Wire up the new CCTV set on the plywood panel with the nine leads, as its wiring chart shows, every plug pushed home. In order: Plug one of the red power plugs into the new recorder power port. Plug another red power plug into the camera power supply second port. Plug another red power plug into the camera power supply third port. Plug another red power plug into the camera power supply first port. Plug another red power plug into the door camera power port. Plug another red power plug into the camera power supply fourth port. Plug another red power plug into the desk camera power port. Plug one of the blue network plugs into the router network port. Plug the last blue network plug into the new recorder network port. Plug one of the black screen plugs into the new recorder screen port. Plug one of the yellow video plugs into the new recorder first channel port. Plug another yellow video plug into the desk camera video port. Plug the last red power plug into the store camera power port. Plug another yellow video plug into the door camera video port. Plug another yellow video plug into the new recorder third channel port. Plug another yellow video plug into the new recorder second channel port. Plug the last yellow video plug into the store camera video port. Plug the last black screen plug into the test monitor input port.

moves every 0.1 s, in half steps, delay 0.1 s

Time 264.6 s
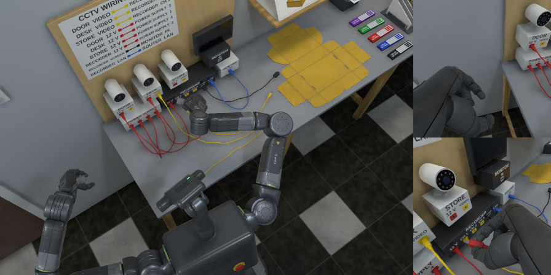C563 R464810450442572539554498584001t516534624i516558626m507544567r490542559l478540554e555794413 L379795360536588531565501424017t515475624i515430625m506457574r490460566l479461559e360803268

hold
hold
hold
hold
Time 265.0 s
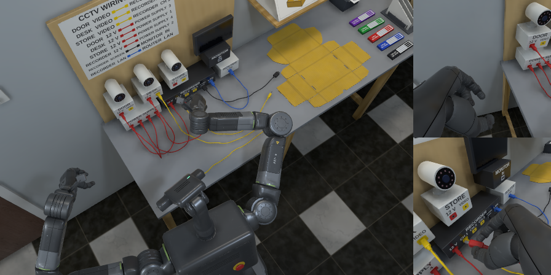C563 R464811451442572538554499584001t516534624i516558626m507544567r490542559l478540554e555795413 L379796362536588531565500424017t515475624i515430625m506457574r490460566l479461559e359802268

hold
hold
R504502504500508500500
R507504507500516502500
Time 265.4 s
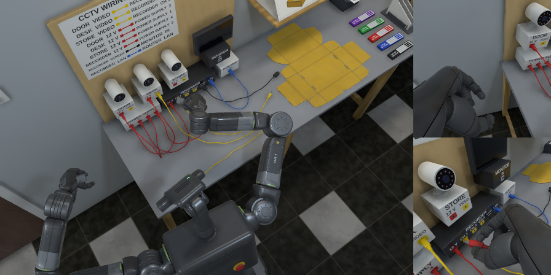C563 R464811451442572539554499584001t516534624i516558626m507544567r490542559l478540554e555795413 L379796362536588531565500424017t515475624i515430625m506457574r490460566l479461559e359802268

R507506511500524502500
R507508515500530502500
R507510517500532502500
R508512519500532502500e462488503
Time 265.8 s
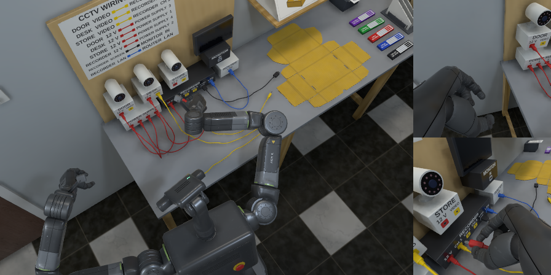C563 R465813454449571549569500572001t516534624i516558626m507544567r490542559l478540554e550794414 L379796362536588531565500424017t515475624i515430625m506457574r490460566l479461559e359802268

R498516530500530500500e457480495
R487516541500526500500
R478516548
R472516550
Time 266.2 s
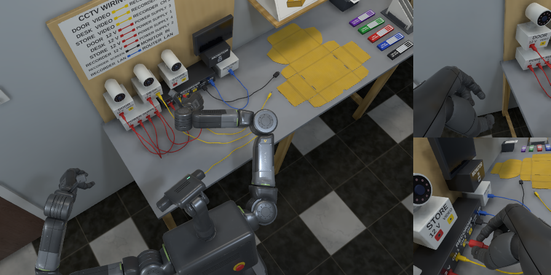C563 R464816462460571558582500558001t516534624i516558626m507544567r490542559l478540554e541791414 L379796361536588531565500424017t515475624i515430625m506457574r490460566l479461559e360802268

R475508544
R480500532502500500500
R491496517
hold
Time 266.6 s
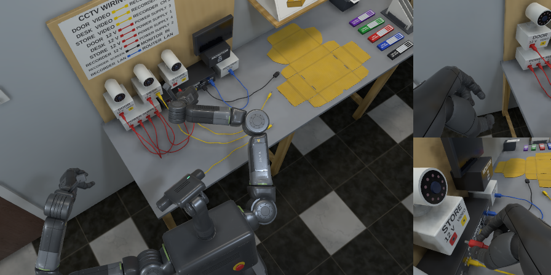C563 R459818470460571558582500557001t516534624i516558626m507544567r490542559l478540554e534793415 L379796362536588531565500424017t515475624i515430625m506457574r490460566l479461559e360802268

R504498500500500502500
hold
hold
hold
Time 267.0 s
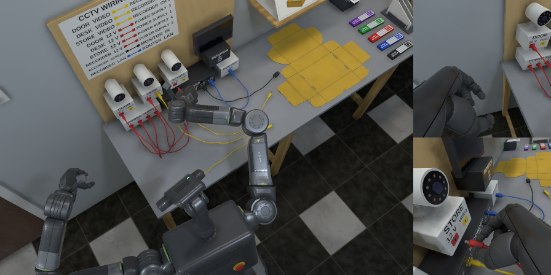C563 R459818470460571558582500557001t516534624i516558626m507544567r490542559l478540554e534794415 L379796362536588531565500424017t515475624i515430625m506457574r490460566l479461559e360802268

hold
R496496506
R489496515
R489498517
R493498513
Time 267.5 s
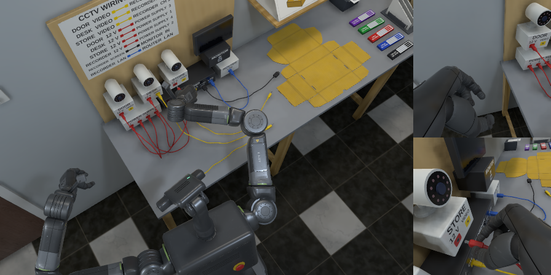C563 R458818472460571558582500557002t516534624i516558626m507544567r490542559l478540554e532794415 L379796361536588531565500424017t515475624i515430625m506457574r490460566l479461559e360802268

R497498508
R496498506
R498498506
R498498506
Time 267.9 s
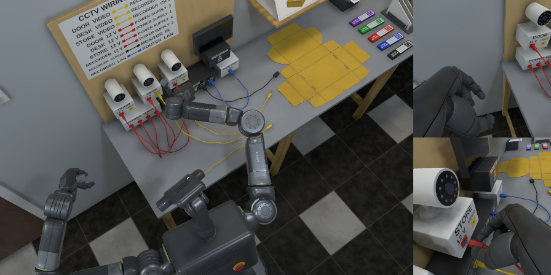C563 R456818474460571558582500557001t516534624i516558626m507544567r490542559l478540554e530794414 L379796362536588531565500424017t515475624i515430625m506457574r490460566l479461559e360802268

hold
hold
hold
hold
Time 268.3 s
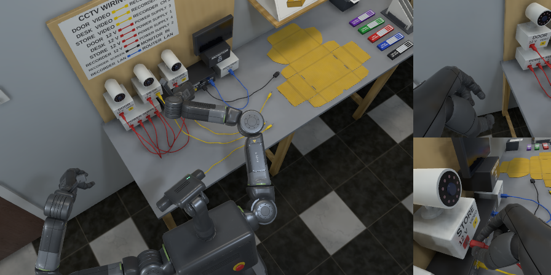C563 R456818475460571558582500557001t516535624i516558626m507544567r490542559l478540554e530794414 L379796361536588531565500424017t515475624i515430625m506457574r490460566l479461559e360802268

R500496500
R500494502t502507498i501493498m500500501r500499501l501500501
R498494502500504504500t503516495i503485495r500500501
R496496504496508506500t504525490i505475489m500500499r500500499l501500500
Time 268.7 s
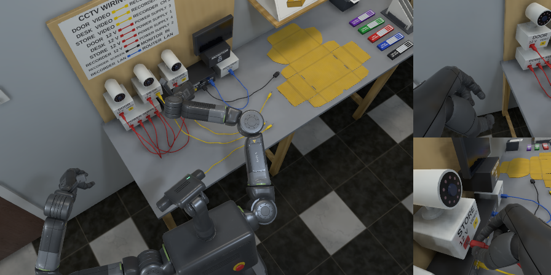C563 R455818475460571558582500557001t516535624i516558626m507544567r490541560l479540554e529794414 L379796361536588531565500424017t515475624i515430625m506457574r490460566l479461559e360802268

R494500506494510506500t505530486i506471485m500501498r500501498l500501498
R494500506494510506500m500500497r499501497
R495500508497510508500i506470484m500500497l500501498
R493500509497510508500i506470485m500500498r500501498l500501498
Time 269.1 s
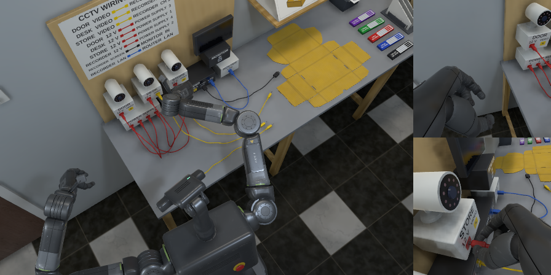C563 R455817476461571559586506551000t515537624i516557626m507544565r490542558l479541553e526794414 L379796361536588531565500424017t515475624i515430625m506457574r490460566l479461559e360802268

R493500511496508506500m500501498
R493500513
R495500508500502502500
hold
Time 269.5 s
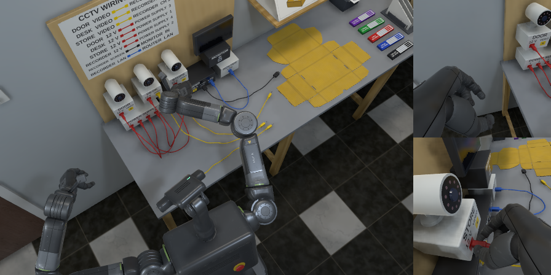C563 R454817477461571559588509546000t514538623i516558626m507545563r490543556l478542551e523794414 L379796361536588531565500424017t515475624i515430625m506457574r490460566l479461559e359802268

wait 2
R500500502t508528487r499500499
R502498498500500500500t506521492i504476490
R502496498t501507498i501492498r500501500
R502496498t499500500i499500500r501500501
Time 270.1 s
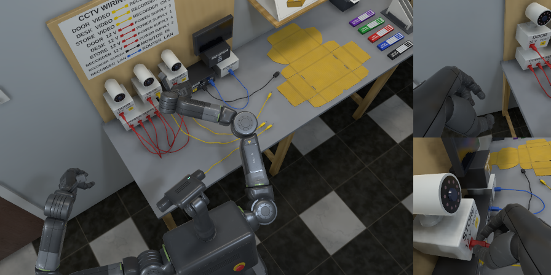C563 R454817477462571559588509546000t515537624i517558626m507545563r490543556l478542551e523794414 L379796362536588531565500424017t515475624i515430625m506457574r490460566l479461559e359802268

Rt499499500i499501500
Rt500498499i500501499
Rt500498499i500501499
Rt500494500i499505499m500500502r500499501l500499501
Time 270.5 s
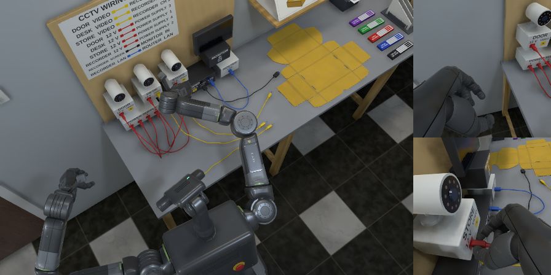C563 R454817477462571559588509546002t514536624i516561626m507545563r491543557l478542551e523794414 L379796362536588531565500424017t515475624i515430625m506457574r490460566l479461559e359802268

Rt500492501i499508499r499499502l500500503
Rt501493501m499499507r499498507l500499504
Ri500502500m500497506l501497504
Rm500499506r500500504l501498504
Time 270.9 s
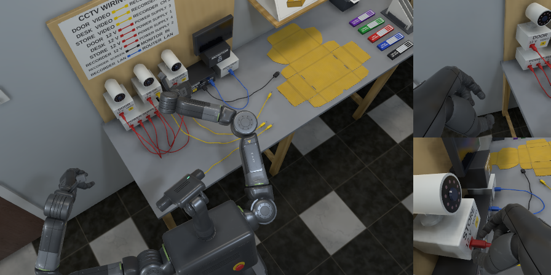C563 R454817476462571559588510546013t514528624i515568625m507545566r490541560l478541554e523794414 L379796361536588531565500424017t515475624i515430625m506457574r490460566l479461559e359802268

Rm500500505r500500502l501499504
Rr500500502l500500502
Rl500500502
hold
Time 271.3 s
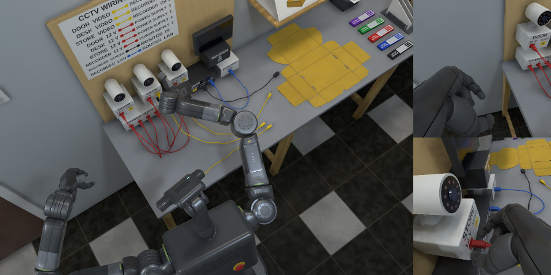C563 R454817476462571559588510546014t515527624i515568625m507543573r490541565l479539559e523794414 L379796362536588531565500424017t515475624i515430625m506457574r490460566l479461559e360802268

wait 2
R516486479t500499500i500501500
R531474455
R545472432502494500500
R554482417502486500500e579464490
